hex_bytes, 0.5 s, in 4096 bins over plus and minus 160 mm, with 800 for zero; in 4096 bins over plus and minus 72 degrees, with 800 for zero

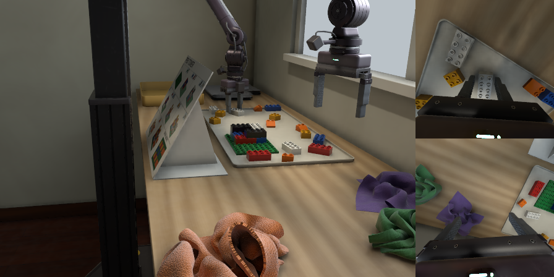R 298 199 909, 0 100 0, -54 0 84, 110. L 109 368 1631, 0 100 0, 82 0 57, 45. Base. Camera 394, 0 29 96, 100 -1 0

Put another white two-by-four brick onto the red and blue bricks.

8008008008008008000007F9801801800800800F33800800800
